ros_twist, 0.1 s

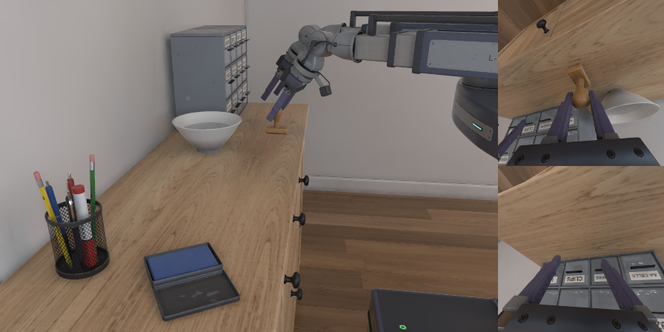R 651 -400 89, 53 -21 -82, 36 93 0, 80. L 611 -133 86, 52 -18 -83, 34 94 0, 30. Camera 485 1051 398, 16 -92 -36, -99 -16 -1

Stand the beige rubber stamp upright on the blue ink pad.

right_twist: {linear: {x: 0.000, y: 0.000, z: 0.000}, angular: {x: 0.00, y: 0.00, z: 0.00}}
right_gripper: {position: 0.080}
left_twist: {linear: {x: 0.013, y: 0.075, z: 0.000}, angular: {x: 0.00, y: 0.00, z: 0.09}}
left_gripper: {position: 0.022}
